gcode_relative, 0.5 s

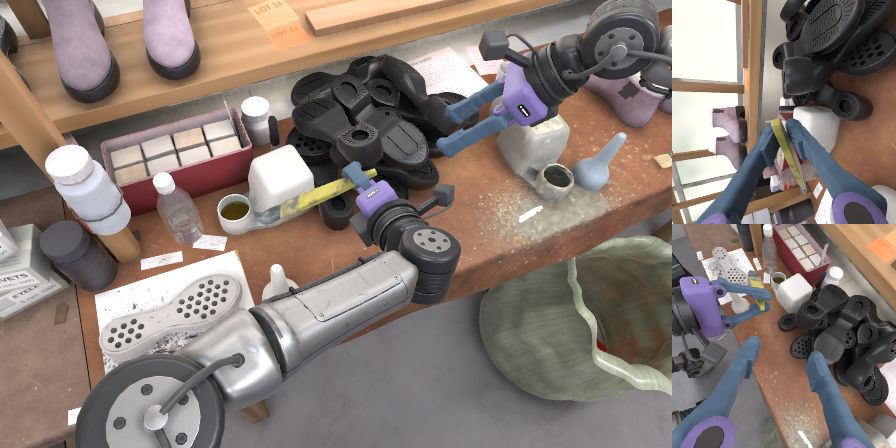R 623 -179 306, 34 51 -79, 74 -66 -11, 58. L 652 -48 222, 93 -4 -37, -36 -37 -86, 7. Camera 294 156 766, 46 -23 -86, -39 -92 3

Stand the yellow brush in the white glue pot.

T1 G91 G1 X-0.3 Y-54.5 Z18.6 A1.2 B-8.8 C-8.4 S58.0
T2 G91 G1 X78.6 Y52.0 Z2.1 A-16.8 B1.3 C11.7 S0.0
